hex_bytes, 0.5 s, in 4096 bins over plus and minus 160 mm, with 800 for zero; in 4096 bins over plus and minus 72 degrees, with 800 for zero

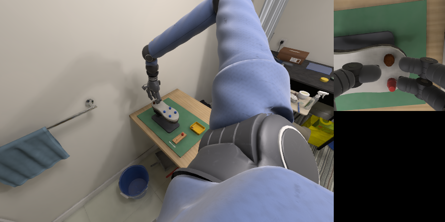R -89 665 793, 0 100 0, -54 0 84, 22, tips 0 -23 159, 15 22 160, -15 21 160. Base. Head -50 44. Camera 847, 0 70 72, 100 0 0

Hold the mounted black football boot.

8087FE9237FC7FC807DB9800800800800800800800800800800800800800800
